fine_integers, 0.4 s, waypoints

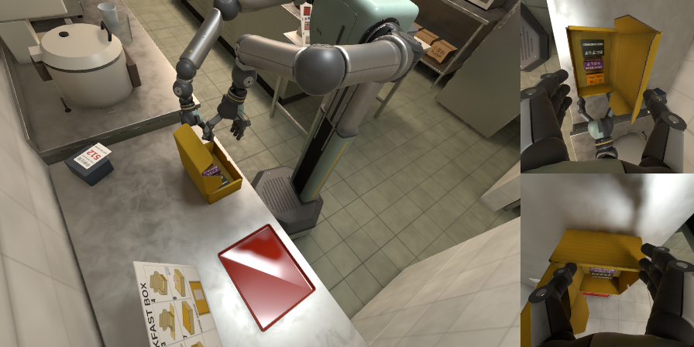R 585 -44 887, -10 48 -87, -91 -40 -11, 95, tips 0 -57 145, 23 56 146, 0 56 146, -23 58 146. L 526 104 1083, 30 8 -95, 93 20 31, 112, tips 0 65 145, 23 -64 146, 0 -64 147, -23 -64 147. Base. Camera 718 723 1780, -31 -49 -81, -93 35 15
58496,-4371,88732,-23126,14588,4972,9476,0,-5651,14510,2303,5645,14644,0,5595,14648,-2303,5770,14576,52583,10424,108315,18367,22827,3752,11179,0,6538,14480,2303,-6371,14642,0,-6411,14657,-2303,-6406,14666,0,0,0

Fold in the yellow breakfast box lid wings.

58260,-4552,87326,-23359,14712,5020,9661,0,-5778,14528,2303,5595,14569,0,5633,14643,-2303,5380,14772,52898,11448,108306,18490,22713,3465,9974,0,5773,14480,2303,-5605,14642,0,-5695,14658,-2303,-5739,14667,22,11,1
